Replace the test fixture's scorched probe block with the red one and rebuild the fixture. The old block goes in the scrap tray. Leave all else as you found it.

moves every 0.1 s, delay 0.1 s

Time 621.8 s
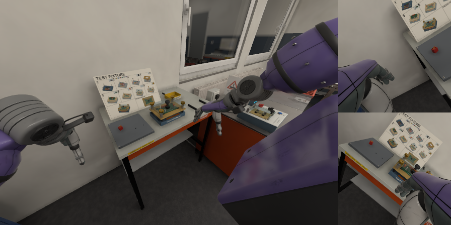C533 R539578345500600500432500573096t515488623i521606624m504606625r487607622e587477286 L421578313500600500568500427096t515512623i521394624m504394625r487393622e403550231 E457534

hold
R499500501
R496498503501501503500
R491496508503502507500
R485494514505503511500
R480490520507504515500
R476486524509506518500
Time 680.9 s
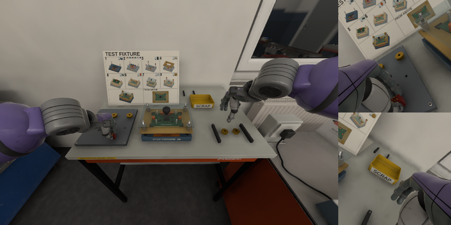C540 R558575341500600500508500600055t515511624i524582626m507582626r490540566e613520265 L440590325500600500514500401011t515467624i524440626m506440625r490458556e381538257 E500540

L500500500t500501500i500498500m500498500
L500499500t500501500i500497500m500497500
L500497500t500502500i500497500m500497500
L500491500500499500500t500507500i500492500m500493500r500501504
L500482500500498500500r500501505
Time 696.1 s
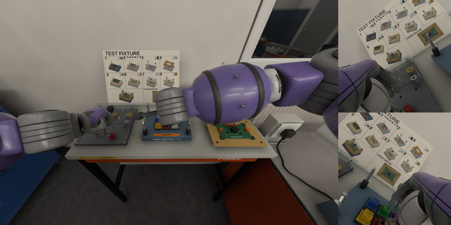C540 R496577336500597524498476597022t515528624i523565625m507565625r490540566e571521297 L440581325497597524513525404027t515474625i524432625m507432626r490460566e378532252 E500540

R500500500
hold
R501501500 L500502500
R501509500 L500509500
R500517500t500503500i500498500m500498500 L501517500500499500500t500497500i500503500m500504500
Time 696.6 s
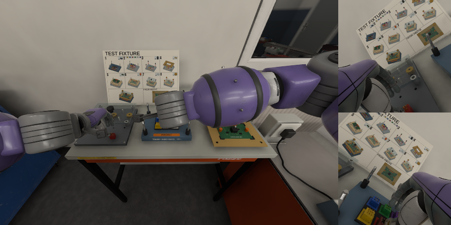C540 R496579337499597525498475597022t515528624i523565625m507565625r490540566e571522297 L440583325497597524514524404027t515474625i524432625m507432626r490460566e378533252 E500540

R500520500t500505500i500496500m500496500 L501521500500498500500t500494500i500505500m500506500e503504506
R500520500t500505500m500496500 L501520500i500505500m500506500
R500512500t500505500i500496500m500496500 L500512500t500495500i500506500m500506500
Rt500505500i500496500m500496500 L500505500500499501500t500495500i500506500m500506500
Rt500504498i500498499m500498499r500500499 Lt500499500i500506500m500506500
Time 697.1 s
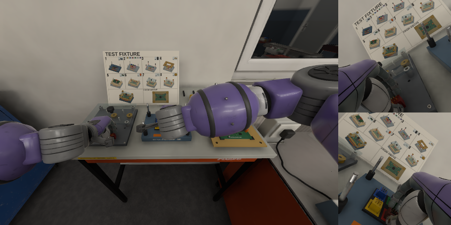C540 R496587337499597525498475597014t515533625i524562626m507562626r490540566e570527298 L440591325496597524516525404014t515468625i524439626m507440626r490460566e380536255 E500540

R500498500t501511496i499496498m499495498r500500497 L500500500500500500500t500495498i499502499m500503498
R500491500t502518493i499493497m499492496 L500499500t501487496i498504498m499505497r500500498
R500480501i499492498r500500497 L500497500t502480493i498507497m499507496r500500497
R501466501r500500497e503477497 L500490500t502480493m499508496
R504456504t501517494 L501482500500501500500i499509497m500509496r500500497
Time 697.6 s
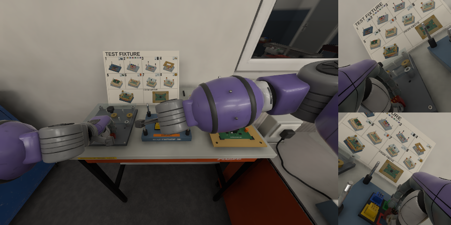C540 R496581337499597525498475597012t516534624i524561625m506561625r490540563e571525297 L440590325496597524516524404011t515467624i524440625m506441625r490460564e380535255 E500540

R514458515r500500497 L502468500500502500500r500500497
R526468528r500500497 L503457501500502500500
R534481537 L507450502500502500500m499509496r500500497
R537491540r500501497e523498489 L513450503500502500500e504480511
R539497542e520500490 L521451505500502500500e510477522
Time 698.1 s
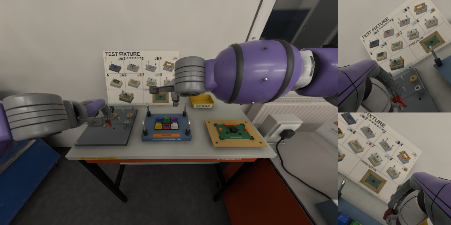C540 R510564352500597524498476597012t515534624i524561625m506561625r490541558e582515291 L443566326497597525512525404011t515467624i524440625m507441625r490460559e380527255 E500540

R538499541 L529457506500502500500r500499498e518479529
R539500542t502517494i498492497r500501499 L539467509500502500500e525480538
R539501542 L547479511500502500500
R539502542 L551490511500502500500i498509497r500499498
R539503542 L553496511500502500500
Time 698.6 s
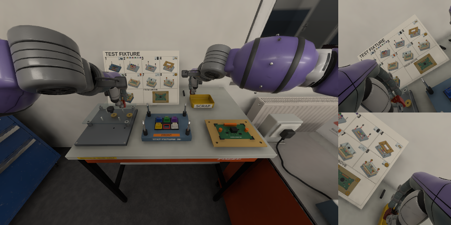C540 R528563372499597524498476597011t515534624i523561625m506561625r490542556e588517289 L462551330498597525509525404011t515467624i524440625m506441625r490459557e390519271 E500540

R538511540e497507503 L554500512500502500500e546490538
R534520536e494511505 L552502511500502500500
R527533529 L549510510501502500500
R517540520 L542522509501502500500
R509537511 L530537507500502500500
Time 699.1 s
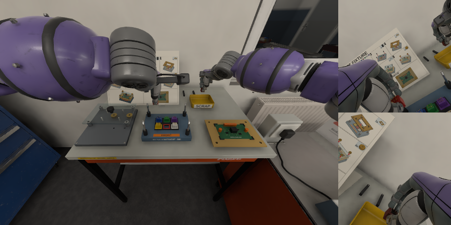C540 R546574391499597524498476597011t515534624i523561625m506561625r490542556e586524291 L489554336498597525505525403011t515467624i524440625m506441625r490458556e413515290 E500540

R503525504 L515546504500502499500e511524508
R499513500 L506551501501503499500e505527504
L503549499e500526502
L501539499e500522501
L500523500500501500500e501512500
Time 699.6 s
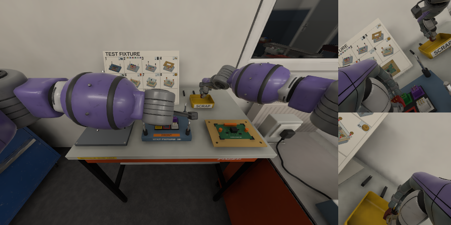C540 R547583392499597525498475597011t515534624i523561625m506561625r490542556e585530292 L496580337500597525502525403011t515467624i524440625m506441625r490458556e421530295 E500540

L500513500
hold
Lt500482494r499499500
hold
R500501500
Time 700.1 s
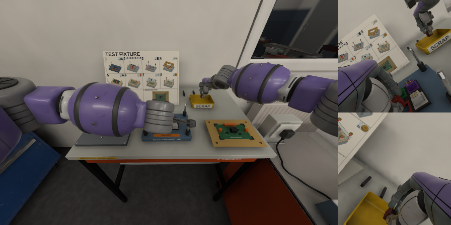C540 R547583392499597525498475597011t515534624i523561625m506561625r490542556e585530292 L496583337500597525501525403011t515467624i524440625m506441625r489457556e421531295 E500540

R500505501 L500503499499504501500
R500510501 L501506499499508502500
R500517500 L501507500499506501500
R500521500500501500500 L500505500
R500519500 L500504500
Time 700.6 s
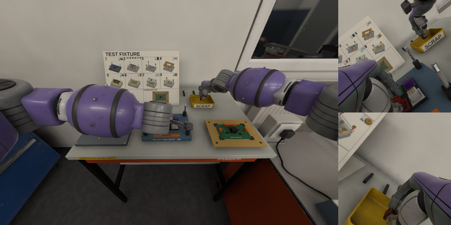C540 R547589393499597525498475597011t515534624i523561625m506561625r490542556e584532292 L496585337500597524494524403011t515467624i524440625m506441625r489457556e420532295 E500540

R500513500e497503502 L500504500
R500507500e498500501 L500504500
L499504500
L500502500
hold
